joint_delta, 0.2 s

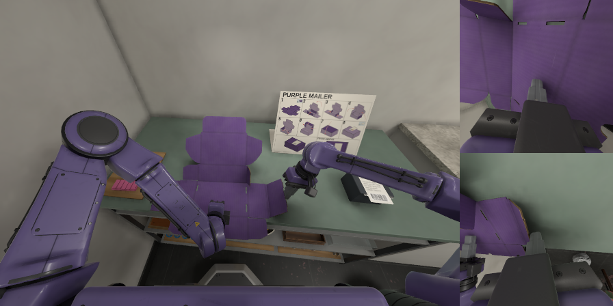R joints 102 68 67 120 -49 -87 74, 396 -219 906, -16 25 -96, -5 -97 -25, 0. L joints 112 7 47 137 -114 -93 78, 371 40 866, 70 -5 -71, -71 6 -70, 0. Torso joints 743. Base. Head 0 49. Camera 125 -2 1457, 66 0 -75, 0 -100 0

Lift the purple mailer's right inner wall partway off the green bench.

R542428490539444487637500 L493503498493490521484500 T499 B500500500
